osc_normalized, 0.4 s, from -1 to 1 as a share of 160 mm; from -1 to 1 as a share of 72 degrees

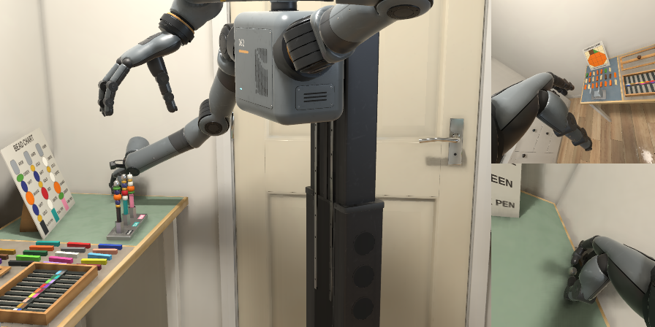R 307 -783 0, 3 -6 -100, 21 -98 6, 13, tips 17 26 108, 26 67 109, 6 44 75, -13 40 67. L 464 274 471, 6 -1 -100, -100 0 -6, 96, tips 17 13 122, 29 -106 123, 6 -107 125, -18 -107 121. Base. Camera 723 1416 639, -36 -90 -23, -93 38 -2

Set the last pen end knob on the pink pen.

[0.001, 0.003, -0.001, 0.000, 0.000, 0.000, 0.88, 0.000, 0.032, -0.002, -0.005, -0.030, 0.000, 0.000, 0.000, 0.000, 0.000, 0.000, 0.000, 0.000, 0.000, 0.000, 0.000, 0.000, 0.000, -1.00, 0.000, 0.000, 0.000, 0.000, 0.000, 0.000, 0.000, 0.000, 0.000, 0.000, 0.000, 0.000, 0.000, 0.000, 0.000]
